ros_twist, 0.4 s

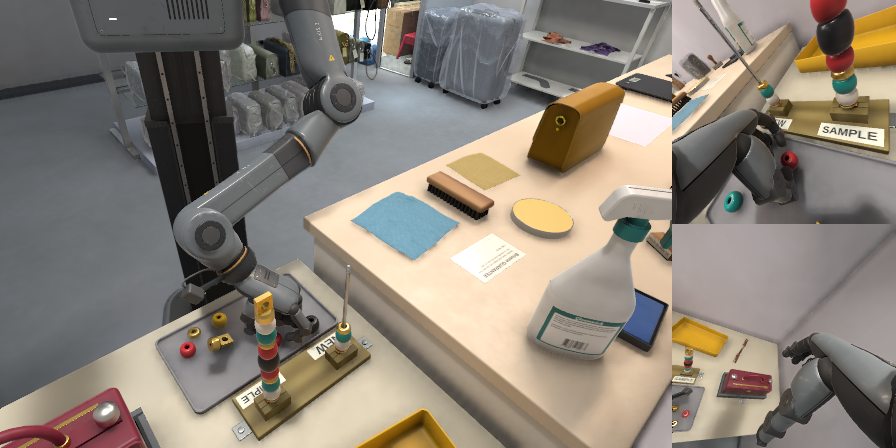R 549 -130 551, 0 0 -100, 100 0 0, 96, tips 17 -13 122, 29 106 123, 6 107 125, -18 107 121. L 526 132 18, 9 -2 -100, -26 -96 0, 17, tips 17 -23 107, 26 -69 108, 6 -44 75, -13 -40 66. Base. Camera 977 97 606, -76 22 -61, 24 97 4

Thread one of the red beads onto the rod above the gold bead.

right_twist: {linear: {x: 0.000, y: 0.000, z: 0.000}, angular: {x: 0.00, y: 0.00, z: 0.00}}
right_gripper: {position: 0.096}
right_thumb: {thumb_x: 0.000, thumb_y: 0.000, thumb_z: 0.000}
right_index: {index_x: 0.000, index_y: 0.000, index_z: 0.000}
right_middle: {middle_x: 0.000, middle_y: 0.000, middle_z: 0.000}
right_ring: {ring_x: 0.000, ring_y: 0.000, ring_z: 0.000}
left_twist: {linear: {x: 0.002, y: -0.001, z: -0.024}, angular: {x: 0.00, y: 0.00, z: 0.00}}
left_gripper: {position: 0.017}
left_thumb: {thumb_x: -0.001, thumb_y: 0.000, thumb_z: 0.000}
left_index: {index_x: 0.000, index_y: 0.000, index_z: 0.002}
left_middle: {middle_x: 0.000, middle_y: 0.000, middle_z: 0.001}
left_ring: {ring_x: 0.000, ring_y: -0.003, ring_z: 0.000}
cmd_vel: {linear: {x: 0.000, y: 0.000}, angular: {z: 0.000}}
